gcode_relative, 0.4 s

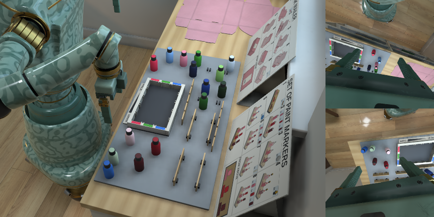R 423 -382 247, 0 0 -100, 0 100 0, 110. L 342 71 306, 0 0 -100, 0 100 0, 110. Base. Camera 679 -1049 983, -11 67 -74, 99 16 -1

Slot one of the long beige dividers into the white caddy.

M100 (base) 42.2 -21.5 -3.7
